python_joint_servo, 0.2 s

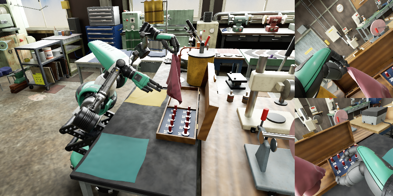R joints 145 72 -68 134 75 -98 126, 517 -214 183, 62 44 -65, 60 -80 2, 55, tips 14 11 125, 23 81 126, 7 82 125, -10 40 66, -22 39 59. L joints 156 11 -72 73 69 -83 51, 606 -70 330, 47 -12 -87, -84 22 -49, 0, tips 14 -46 122, 24 -53 126, 5 -51 125, -10 -43 56, -22 -42 51. Torso joints 40. Base. Camera 633 -1125 606, -16 87 -47, 99 16 -3
right.servo_j([2.534, 1.259, -1.185, 2.334, 1.310, -1.703, 2.193])
right.gripper.move(0.055)
right.move_thumb(0.014, 0.011, 0.125)
right.move_index(0.023, 0.081, 0.126)
right.move_middle(0.007, 0.082, 0.125)
right.move_ring(-0.010, 0.040, 0.066)
right.move_little(-0.022, 0.039, 0.059)
left.servo_j([2.723, 0.197, -1.248, 1.274, 1.207, -1.448, 0.883])
left.gripper.move(0.000)
left.move_thumb(0.014, -0.046, 0.122)
left.move_index(0.024, -0.053, 0.126)
left.move_middle(0.005, -0.051, 0.125)
left.move_ring(-0.010, -0.043, 0.056)
left.move_little(-0.022, -0.042, 0.051)
torso.move(0.040)
base.move(0.000, 0.000, 0.000)

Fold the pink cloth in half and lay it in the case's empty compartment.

right.servo_j([2.533, 1.265, -1.183, 2.342, 1.313, -1.709, 2.220])
right.gripper.move(0.056)
right.move_thumb(0.015, 0.011, 0.125)
right.move_little(-0.021, 0.039, 0.059)
left.servo_j([2.725, 0.187, -1.247, 1.265, 1.205, -1.445, 0.881])
left.move_thumb(0.016, -0.057, 0.117)
left.move_index(0.021, -0.042, 0.122)
left.move_middle(0.005, -0.044, 0.121)
left.move_little(-0.021, -0.042, 0.051)
